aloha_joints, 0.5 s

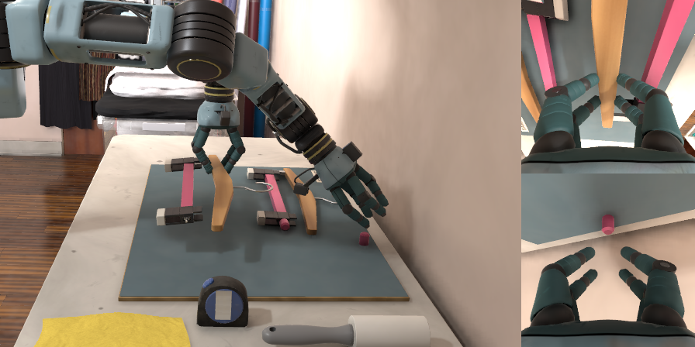R joints 94 36 -127 73 -130 59 -164, 659 -377 78, 51 -51 -69, 70 71 0, 33, tips 19 -25 131, 19 25 131, -19 24 131, -19 -24 131. L joints 85 -4 -96 62 -91 81 -132, 486 -85 97, -1 -3 -100, -95 31 0, 21, tips 19 18 131, 19 -19 131, -19 -17 130, -19 16 131. Torso joints 639. Base. Camera -71 -1202 491, 48 82 -31, 87 -49 5
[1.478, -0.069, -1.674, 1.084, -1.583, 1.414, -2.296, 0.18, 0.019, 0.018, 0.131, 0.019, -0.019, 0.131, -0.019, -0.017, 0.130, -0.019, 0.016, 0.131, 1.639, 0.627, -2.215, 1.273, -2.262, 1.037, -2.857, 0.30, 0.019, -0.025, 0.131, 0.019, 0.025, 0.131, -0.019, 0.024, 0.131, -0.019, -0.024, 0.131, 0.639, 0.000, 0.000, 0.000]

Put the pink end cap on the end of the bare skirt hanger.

[1.477, -0.063, -1.669, 1.087, -1.578, 1.412, -2.300, 0.05, 0.019, -0.009, 0.118, 0.019, 0.022, 0.103, -0.019, 0.022, 0.104, -0.019, -0.024, 0.103, 1.549, 0.582, -2.226, 1.189, -2.299, 0.976, -2.811, 0.27, 0.019, -0.023, 0.131, 0.019, 0.024, 0.131, -0.019, 0.024, 0.131, -0.019, -0.024, 0.131, 0.640, 0.000, 0.000, 0.001]
